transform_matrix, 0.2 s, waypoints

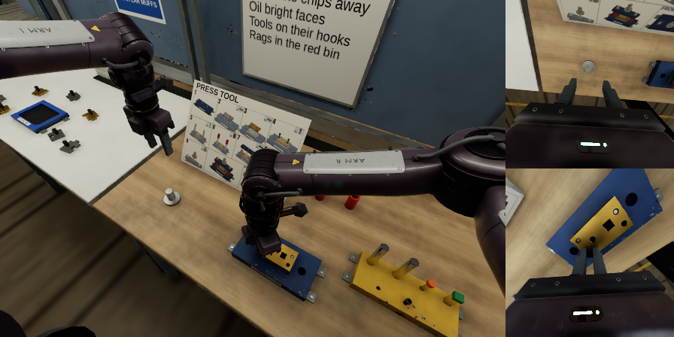R 391 41 71, 0 -1 -100, -86 -52 0, 12. L 554 349 222, 0 0 -100, -34 -94 0, 49. Base. Camera 134 16 670, 65 12 -75, 18 -98 0
right matrix: 0.516 -0.857 0.001 0.391 -0.857 -0.516 -0.005 0.041 0.005 0.002 -1.000 0.071; gripper: 0.012
left matrix: 0.941 -0.339 -0.001 0.554 -0.339 -0.941 0.000 0.349 -0.001 0.000 -1.000 0.222; gripper: 0.049
base: 0.000 0.000 0.000

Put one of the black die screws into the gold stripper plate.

right matrix: 0.036 -0.999 -0.002 0.391 -0.999 -0.036 0.003 0.042 -0.003 0.002 -1.000 0.070; gripper: 0.000
left matrix: 0.941 -0.339 -0.001 0.553 -0.339 -0.941 0.000 0.349 -0.001 0.001 -1.000 0.222
